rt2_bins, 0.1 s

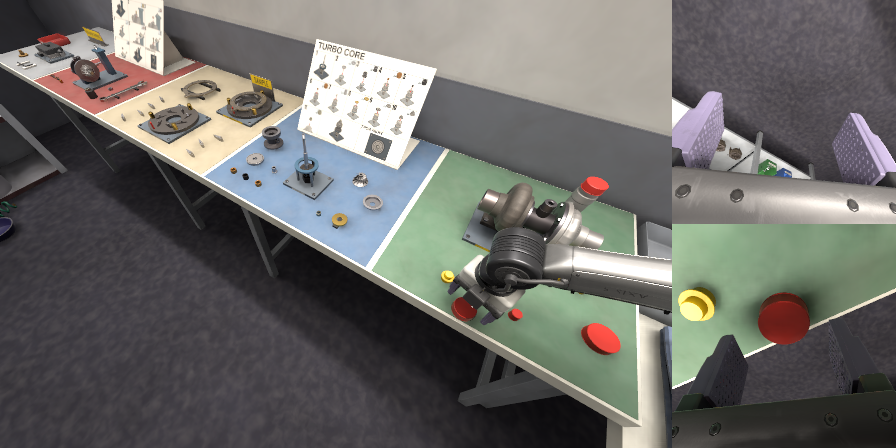R 455 -282 57, 1 -1 -100, -79 -61 0, 70. L 367 450 368, 0 0 -100, 0 -100 0, 94. Base. Head 0 52. Camera 235 0 596, 62 0 -79, 0 -100 0

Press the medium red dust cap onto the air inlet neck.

0 128 128 127 129 128 127 65 128 128 128 128 128 128 0 128 128 128 128 128
